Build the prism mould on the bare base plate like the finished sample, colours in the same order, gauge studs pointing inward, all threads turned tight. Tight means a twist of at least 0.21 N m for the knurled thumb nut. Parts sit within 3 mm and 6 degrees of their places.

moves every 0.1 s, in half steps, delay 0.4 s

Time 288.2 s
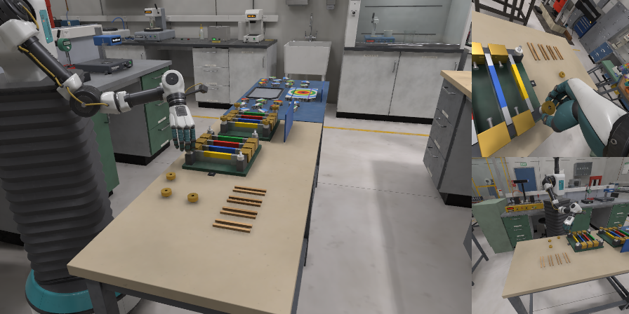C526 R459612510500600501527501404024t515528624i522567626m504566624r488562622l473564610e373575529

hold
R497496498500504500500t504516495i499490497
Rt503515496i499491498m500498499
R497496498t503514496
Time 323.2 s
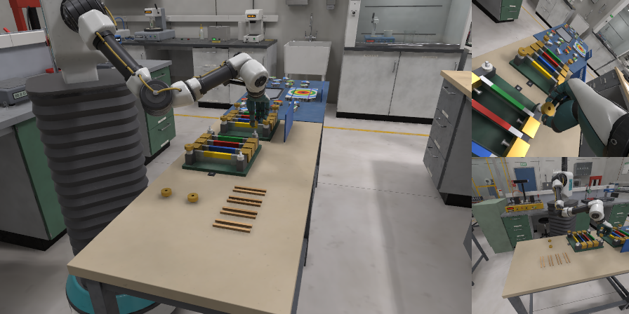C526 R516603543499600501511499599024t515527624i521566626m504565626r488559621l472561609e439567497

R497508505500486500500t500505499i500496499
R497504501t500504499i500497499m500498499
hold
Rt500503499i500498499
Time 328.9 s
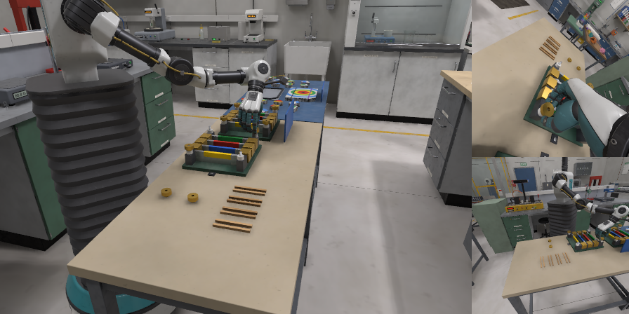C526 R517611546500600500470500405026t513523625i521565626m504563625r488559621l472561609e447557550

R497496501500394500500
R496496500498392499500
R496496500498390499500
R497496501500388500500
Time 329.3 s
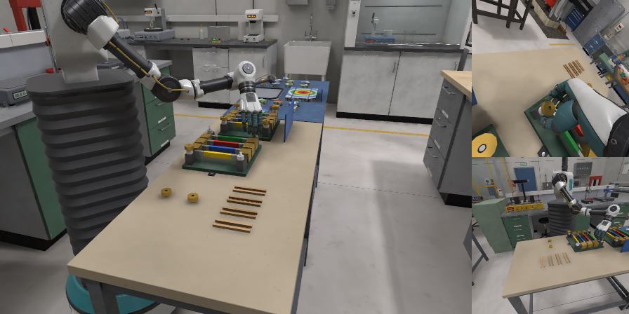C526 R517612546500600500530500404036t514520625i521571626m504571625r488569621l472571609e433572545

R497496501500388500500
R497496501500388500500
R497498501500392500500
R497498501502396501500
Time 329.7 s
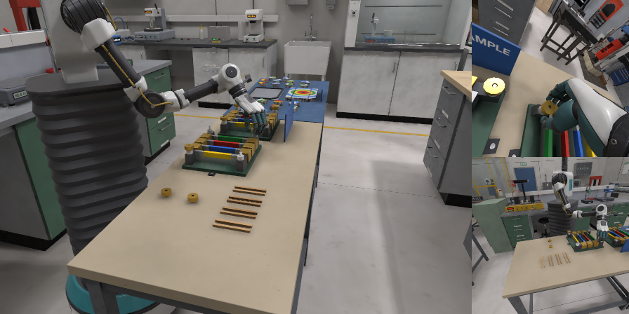C526 R517612546500600499587500451035t515522625i521571626m504572625r488572621l472574609e421582533

R497496501501400503500
R498496499501404503500
R500496500501410503500
R500496500502414501500
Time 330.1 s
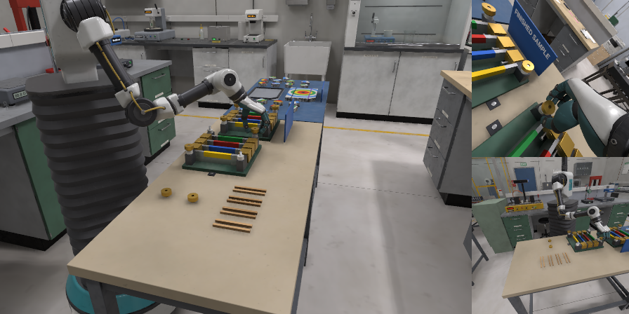C526 R517612546501600499597499526035t515522625i521571626m504572625r488572621l472574609e421583513

R500496500502414501500
R498496499501412503500
R500496500499412502500
R499496502500414500500
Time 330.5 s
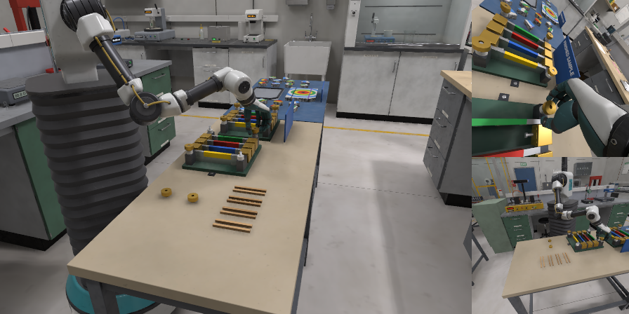C526 R517612546501600499558501581035t515522625i521572626m504572625r488572621l472574609e430575501

R499496502500416500500
R497496501500422500500
R497494501500432500500
R494494501500454500500
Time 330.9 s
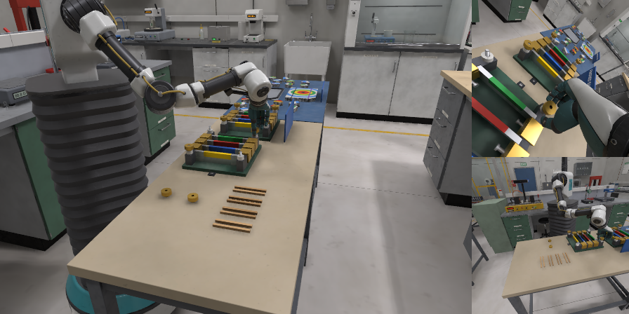C526 R517612546500600499501501600035t515522625i521572626m504572625r488572621l472574609e442567507

R494494501498480499500
R496496500498494499500
hold
hold
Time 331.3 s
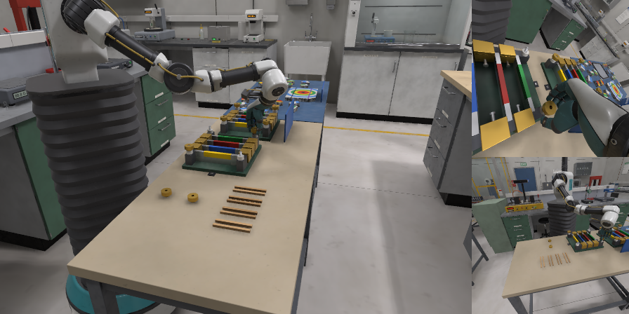C526 R518612546500600500449500586035t515522625i521572626m504572625r488572621l472574609e455555521

hold
hold
R496496500
R493496500
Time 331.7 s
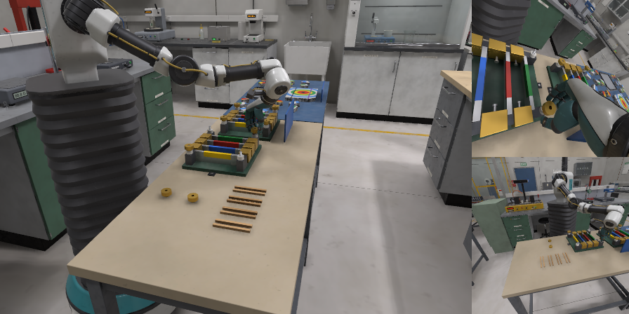C526 R518612546501600500441500581035t515522625i521572626m504572625r488572621l472574609e457551525

hold
hold
hold
R496496500500502500500t500507500i500494500m500495500r500496500l500494500
hold
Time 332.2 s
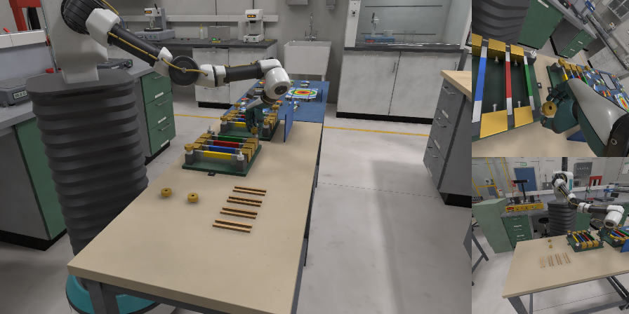C526 R517612546501600500441501581035t515522625i521572626m504572625r488572621l472574609e457552524

Ri500495500m500495500r500496500
Rt501505499i500497499m501500500r500494500l500495500
Rt501512497i499494498m500499499
Rt502517495i499491497m500497498
Rt502515496i500492498
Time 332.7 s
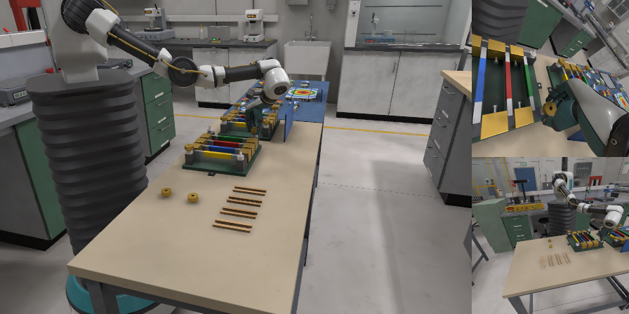C526 R517612546500600500442500581027t515526625i521568626m504568625r488568621l472568609e456553524

R496494502500504500500t502516496i500490498m500496499r500499500
R496494502500528500500t502516495i500489497
R497496501500554500500i499490497
R496496500500574500500t501514496i499492498
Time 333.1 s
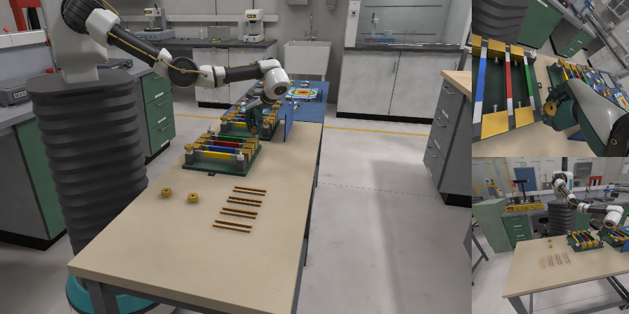C526 R517612546500600500442500581024t515528624i521567625m504568625r488563621l472564609e456553524

R496494500501582498500t502512497m501497499
R494494501501586498500i499491498
R496496502500588500500t502511497
R497496501500588500500m500497499
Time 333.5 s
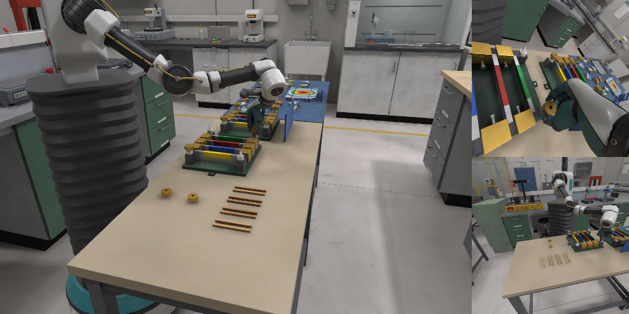C526 R517612546500600499463501593024t515529624i522567626m504567625r488562621l472564609e452558518

R497496501501588498500t502510497i499492498
R497496501501588498500
R497496501500588500500
R497496501500592500500t502512497i499490497
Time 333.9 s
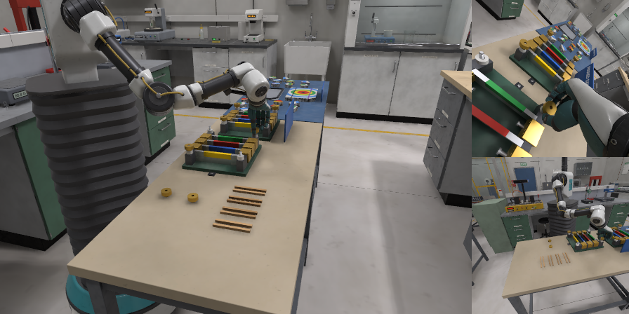C526 R517612546500600499523501597024t514528624i521567626m504568625r488562621l472564609e439569504

R497496501498596499500t502513497m500496499
R498496499498602499500i499489497
R498496499497608501500t502514496
R498496499497610501500t502513496
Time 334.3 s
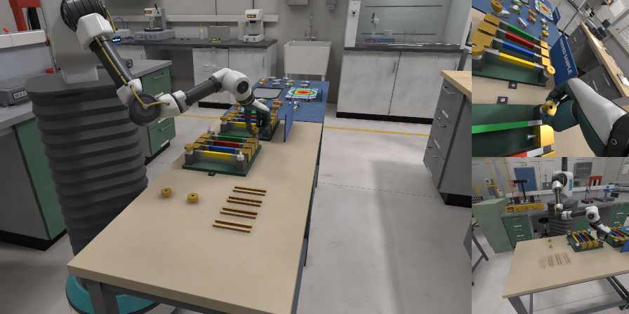C526 R517612546500600500575500566024t515529624i521568626m504568625r488562621l472564609e427577502

R498496499498612499500t501512497i499490498
R497496498498612499500
R497496498498610499500
R497496498497610501500
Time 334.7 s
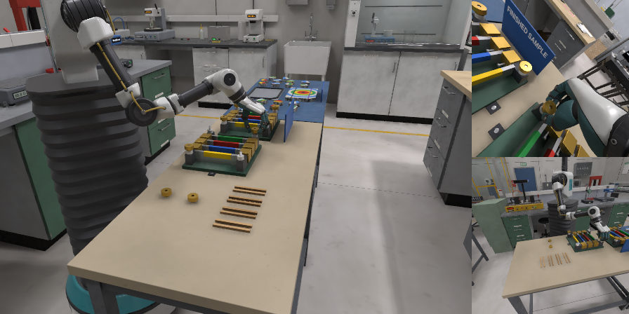C526 R517612546500600500600500500024t515529624i521568626m504567625r488562621l472564609e420583517

R498496496499610502500t500510497i500491497m500498499
R498496496500606500500t499509498i500492498
R498494496500602500500
R497494498500598500500t499512497i499491498
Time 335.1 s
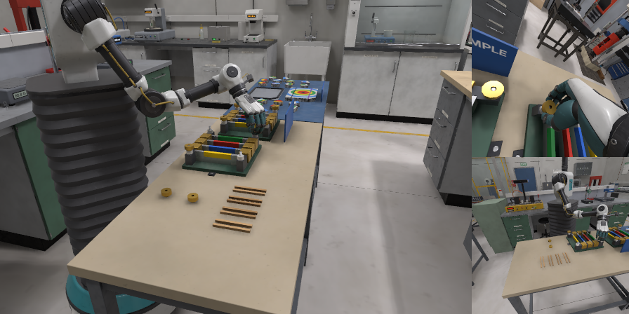C526 R517612547500600501571500430024t516529624i521568626m504567625r488562621l472564609e423581536

R497494498499592502500t500513497
R495494497499566502500m501499500
Rt501512497i499492498
Rt502512497i499493498
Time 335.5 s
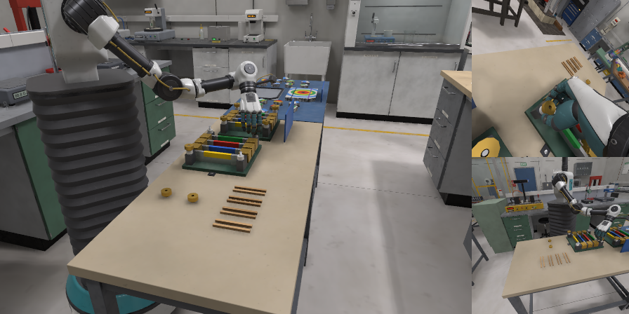C526 R518612547501600500506500400024t515528625i522567626m504566624r488562621l472564609e437569547

Rt502511497i499494498m500500501
Rt501510497
Rt500507498i499496499
R497496498501502498500t500502500i500499500m500500499
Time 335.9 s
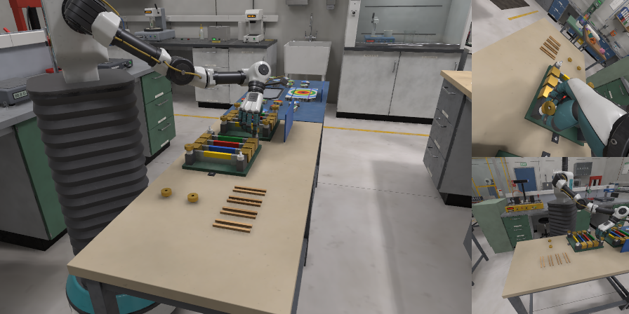C526 R518612546500600499469499405024t514527625i522566626m504566624r488562621l472564609e447556551

R497496501501492498500t500499500i500502500m500501499r500502500l500502500
R497496501502458501500t500498500i500504500m500504499r500504500l500504500
R497498501502424501500t500496500i500505500m500505500r500506500l500506500
R496498500500404500500t500497500m500503500r500504500l500504500
R496498500500400500500m500501501r500505500l500506500
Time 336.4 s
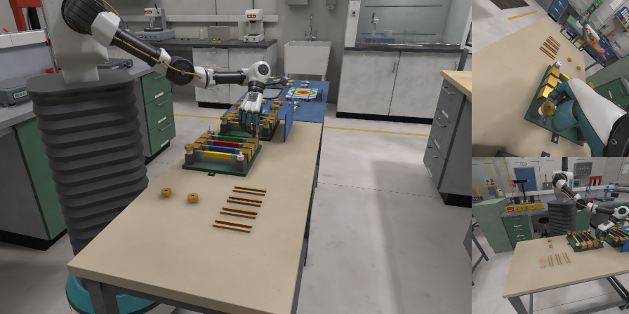C526 R517612546500600499468499405026t515525625i521566625m504566625r488562621l472564609e447556551

R497498501500396500500m500501501r500504500
R497498501500392500500
R496496500499390497500
R496496500501390498500
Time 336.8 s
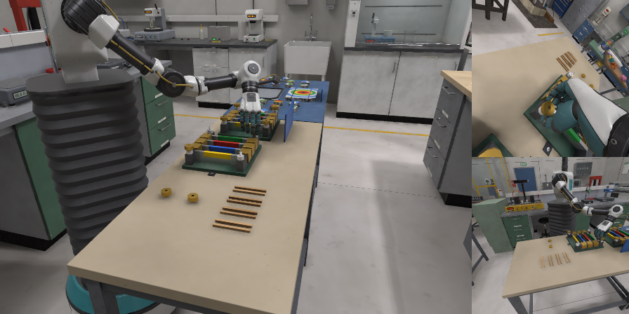C526 R517612546500600500512500401034t515522625i522571625m504570624r488568621l472570609e437568547

R496496500500388500500t500501500
R497496501500388500500
R497498501500388500500
R499498502500392500500
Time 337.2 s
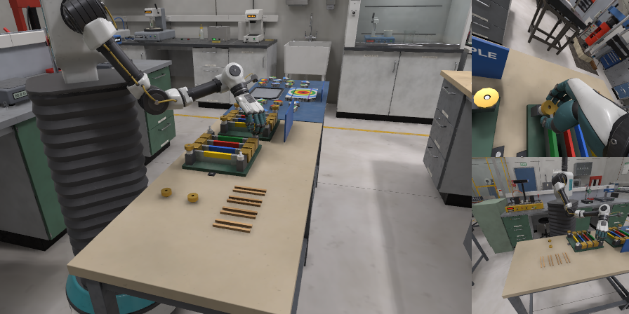C526 R517612546500600500576500435035t515522625i522572625m504571625r488571621l472574609e424580536

R499496502502396501500i499499500
R497496501502400501500
R498496499502404501500
R498498499501408503500
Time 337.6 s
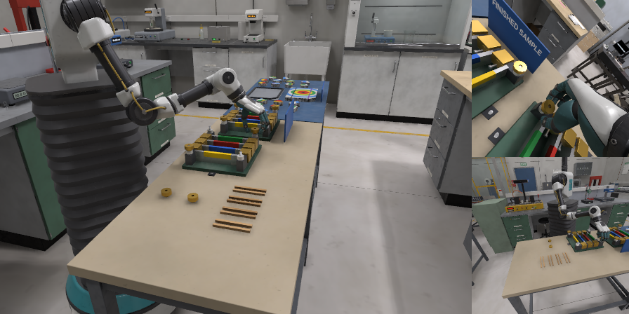C526 R517612546500600499600500508034t515522625i522572625m504571625r488572621l472574609e420584518

R500496500501414503500
R500496500501416503500
R500496500502414501500
R499496502502412501500
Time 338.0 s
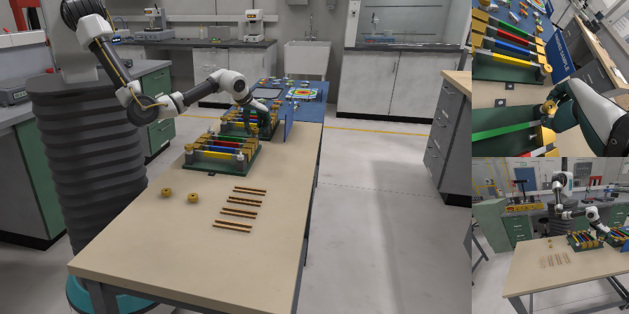C526 R517612546501600499571500571034t515522625i521572626m504571625r488572621l472574609e427577502

R499496502502412501500
R499494502500414500500
R497494501498422499500
R497496501498430499500
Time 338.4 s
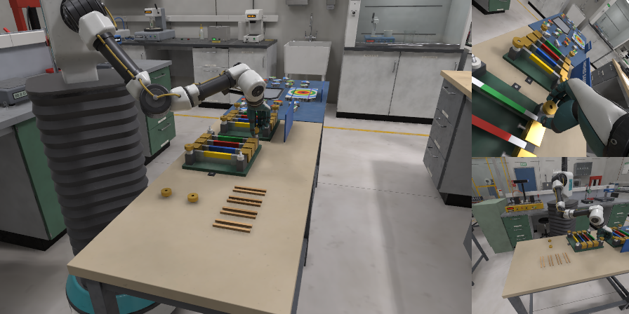C526 R517612545500600499518501598034t515522625i521572625m504571625r488572621l472574609e439570503

R494496501500454500500
R494494501500480500500
hold
hold
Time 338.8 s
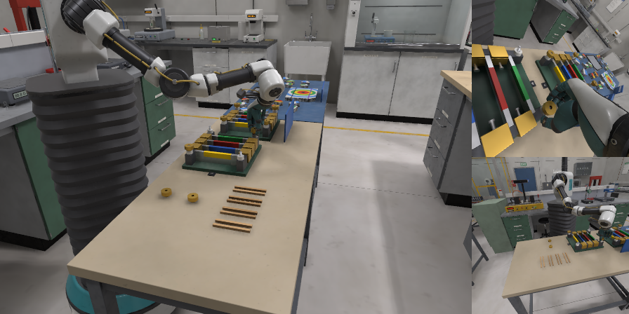C526 R518612546500600500460500591034t515522625i521572625m504571625r488572621l472574609e452559518

hold
Rt500506500i500495500m500495500r500496500l500494500
hold
Ri500495500m500495500r500496500
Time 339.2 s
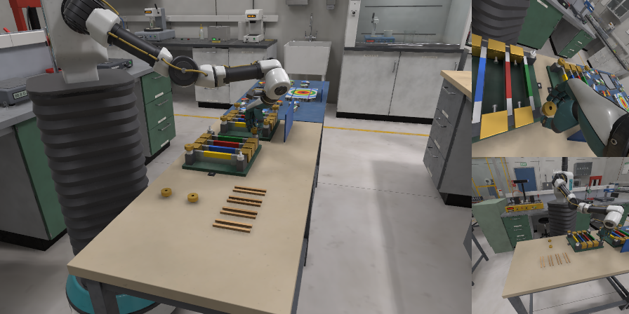C526 R517612546500600500442500581034t515522625i521572625m504571625r488572621l472574609e457552524

Rt501506498i500497499m500499499r500495500l501496500
Rt501514496i500494498m500498499
Rt501517494i500492497m500497498
Rt501517495
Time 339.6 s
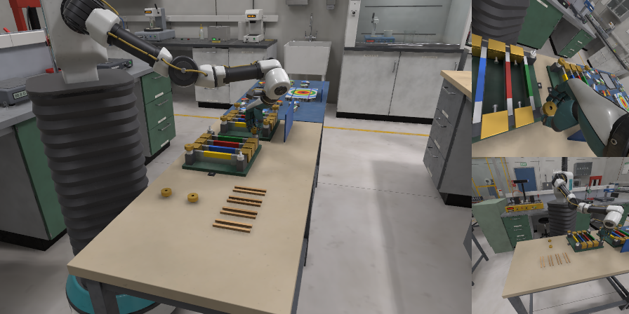C526 R517612546500600500442500581027t515526625i521568626m504568626r488569621l472569609e457552524

R494494501500504500500t502518494i500490497m500495498
R494494501500528500500t502521493i500488497m500494498
R494494501500552500500t503523492i499487497
R494494501500572500500t503524492i499486496m500493498r500499500l500499500
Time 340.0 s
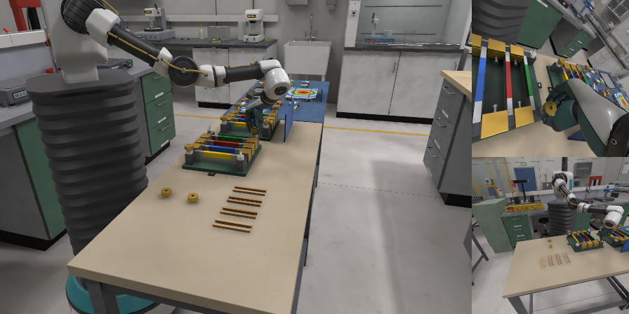C526 R517612546500600500442500581024t515528624i521568625m504568625r488564621l473566609e457552524

R494494501500580500500t503523492
R494496501501584498500t503521493
R496496502501586498500t504519494i499488497m501494498
R496494502500588500500t504517494i499489497
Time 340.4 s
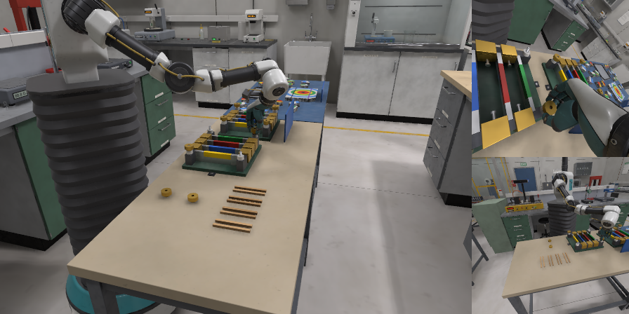C526 R518612545500600500457500590023t514529624i522568625m504567625r488564621l473565609e452558518

R497496501500586500500t504516495m501495498
R497496501499588497500t504515496i499490498m500495499
R497496501499588497500
R497496501498592499500
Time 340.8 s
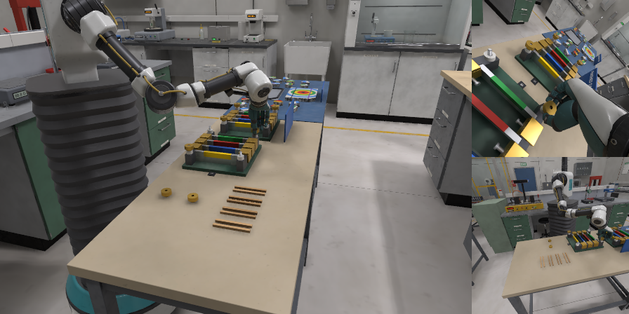C526 R517612546500600500514500599023t514529624i521568625m504567625r488563621l473564609e439569504

R497496501498596499500t502513496
R499496502498602499500t502511497i500491498m501495498
R498496499497606501500t502510497m501496498
R498496499497612501500t501509498
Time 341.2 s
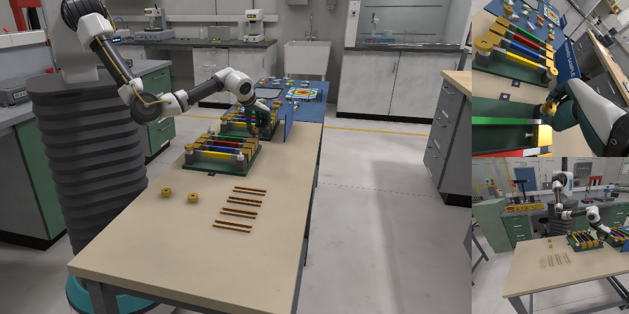C526 R517612546500600500568500573024t515530624i521568626m504568625r488563621l473564609e427577501

R498496499497612501500m500496499
R498496499497610501500t501511497i499490497
R498496499497612501500
R498496499497610501500
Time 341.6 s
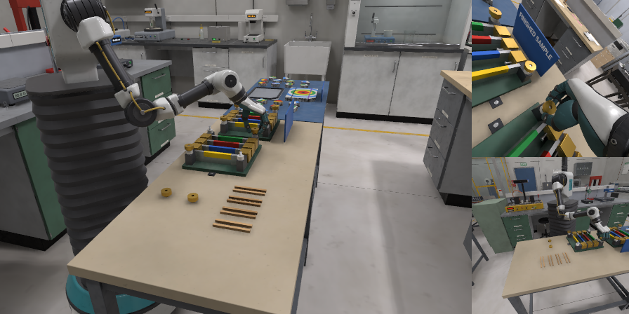C526 R517612546500600501599500512024t516529624i522569626m504568625r488563621l473564609e420583516

R498496499498608499500
R498496499498606499500
R497496498498606499500t500513496m500499499
R497496498500600500500t500514496
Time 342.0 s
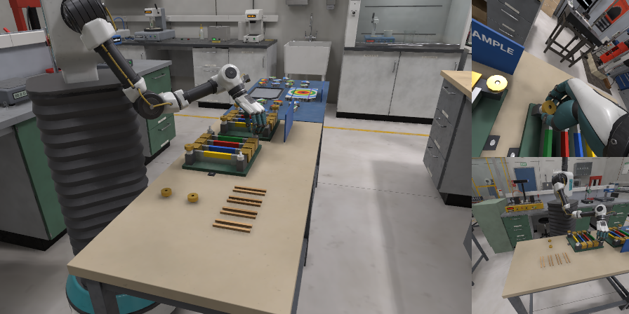C526 R517612546500600501579501439023t516528624i522568625m504566625r488563621l473564609e423581535

R497496498500594500500t500515496
R497496498500566500500t501516496i499491498m501498500
R495494497500534500500t502518495i499490498
hold
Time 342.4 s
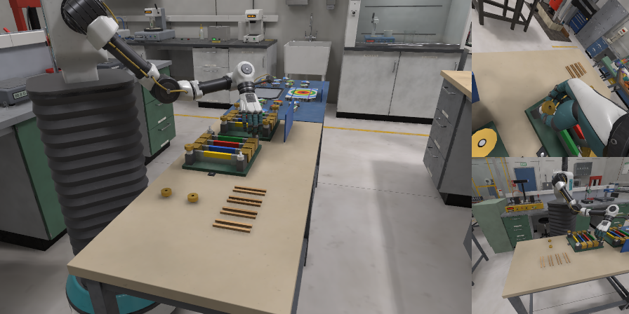C526 R517612546500600500516500401024t516528624i522567625m504566625r488563621l473564609e436569547

Rt502517495i499491497
Rt502515496i499492498
Rt501510498i499495499m500499500
Rt500503500i500499500m499500500
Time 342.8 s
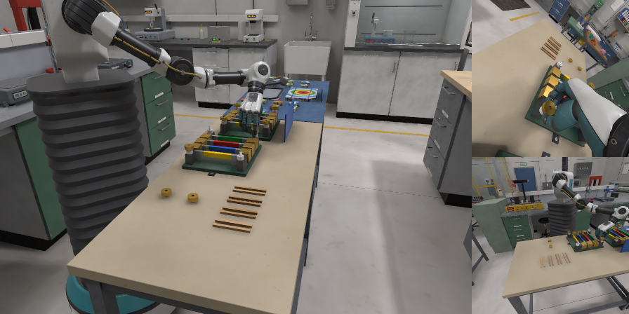C526 R518612546500600499469499405024t515528624i522567625m505566625r488563621l473564609e447556551

R496496500502492501500t500499500i500501500m500502500r500501500l500501500
R496498500502462501500t500498500i500504500m500504500r500504500l500504500
R496500502502428501500t500497499i500506500m501505500r500506500l500506500
R494500501500406500500i500504500
R496496502501398498500t500498500r500505500l500505500
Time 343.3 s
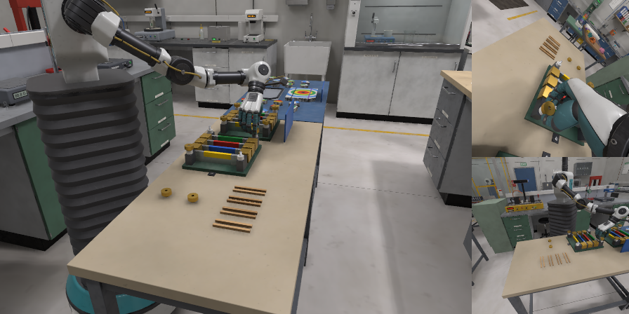C526 R518612546500600499468499405025t515526625i521566626m504565625r488563621l473564609e448556551

R497496501501394498500t500499500m499501500l500504500
R497498501500392500500
R497498501500390500500r500501500
R497498501500390500500
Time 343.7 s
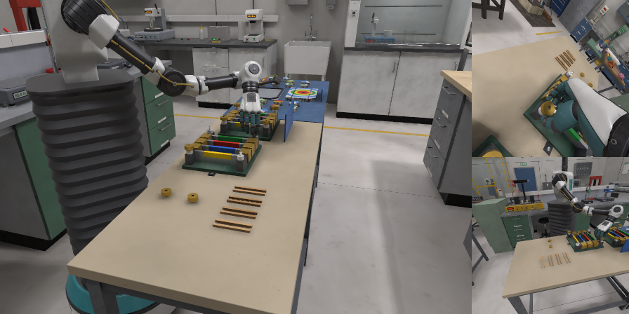C526 R517612546499600500509500400033t515523624i521572626m505570625r488568621l473570609e438568547

R496496500500388500500
R496496500500390500500
R497496501500390500500
R497498501500390500500
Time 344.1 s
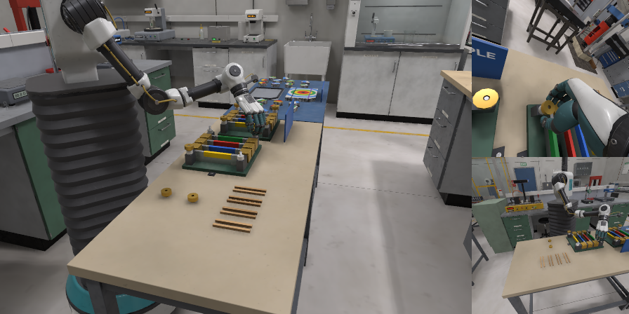C526 R517612546500600500575500434035t515522624i521572626m504571625r488571621l473573609e424580537

R497498501502394501500
R499496502502398501500
R500496500502406501500
R500496500502410501500
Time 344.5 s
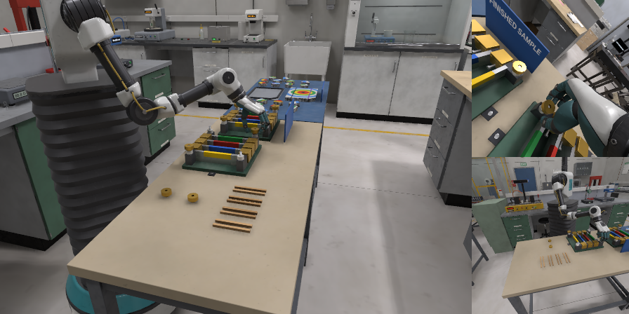C526 R517612546500600499600500506035t515522624i521572626m504571625r488572621l473574609e420584518

R498496499502414504500
R498496499501414503500
R500496500501414503500
R499496502502414501500
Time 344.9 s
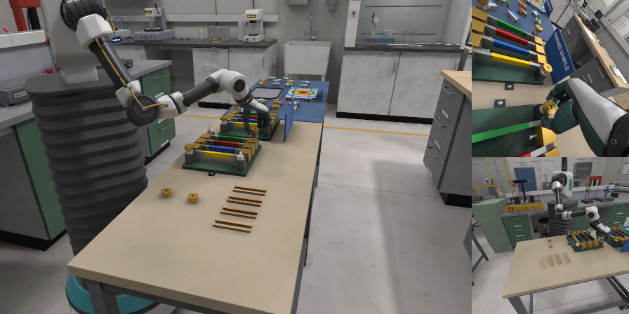C526 R517612546501600499572500570035t515522624i521572626m504571625r488572621l473574609e427578503

R499496502502414501500
R497496501500416500500
R499494502500422500500
R497496501500430500500
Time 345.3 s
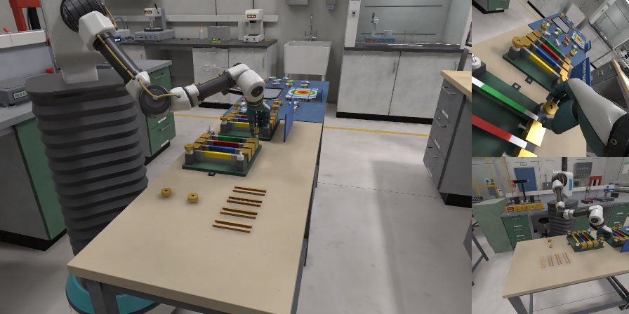C526 R517612545500600499518501598035t515522624i521572626m504571625r488572621l473574609e438570503

R496494502500450500500
hold
R494496499498494499500
hold
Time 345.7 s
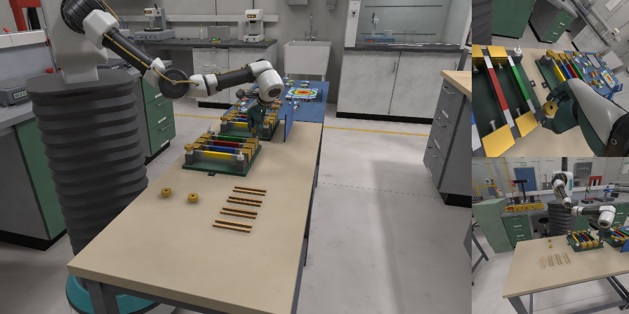C526 R517612545500600500461500592035t515522624i521572626m504571625r488572621l473574609e452559517

R496496500
Rt500505500i500495500m500496500r500496500l500495500
hold
Rt500505500i500494500m500496500r500496500l500495500
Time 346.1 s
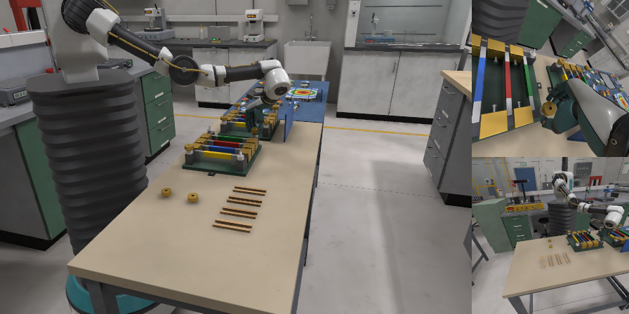C526 R517612546500600500442500581035t515522624i521572626m504571625r488572621l473574609e457552524

Rt500501500i500499500m500501500r500495500l500495500
Rt501513497i499492498m500497499
Rt502525491i499486495m500494497
Rt503528489i499484494m500492497
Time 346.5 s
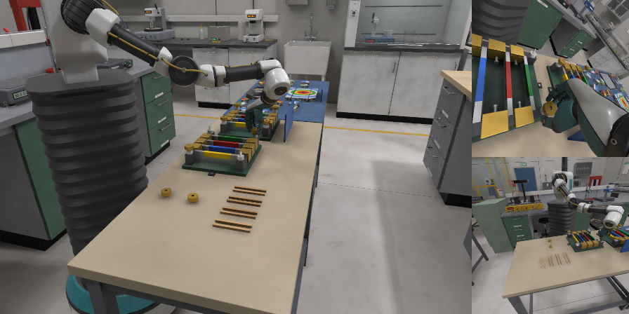C526 R517612546500600500442500581029t515525624i521569626m504569625r488569621l473570609e457552524

Rt503525491i499485495m500494498
R496494502500506500500i499483495m501492498r500498500l500499500
R496496502500530500500
R496496500498554499500t502521493i499485496m501494498
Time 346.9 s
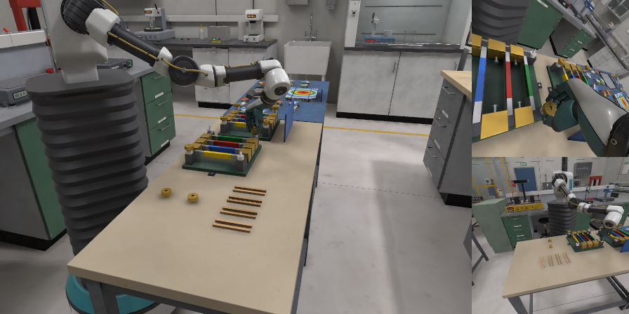C526 R517612546500600500442500581024t515528624i521567625m504568625r488564621l473565609e457552524

R494496499500572500500t502519494i499487497m500495499
R496496500501582498500t502516495i499488497m500495499
R494496501501586498500t503515496i499489497m500495499
R496496502500588500500t503513497i499490498
